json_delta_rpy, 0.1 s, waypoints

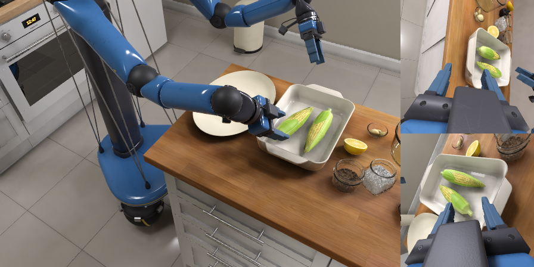R 778 -149 117, 43 60 -67, 54 -77 -34, 59. L 752 195 120, 56 -51 -66, -7 -82 57, 64. Camera 1010 -838 836, -41 55 -72, 83 55 -6

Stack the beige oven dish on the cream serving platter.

{"right": {"position": {"x": 1.3, "y": -29.7, "z": -2.6}, "rotation": {"roll": 4.7, "pitch": 5.4, "yaw": -10.8}}, "left": {"position": {"x": 3.8, "y": -4.1, "z": -2.5}, "rotation": {"roll": 0.2, "pitch": -0.1, "yaw": 0.1}}}
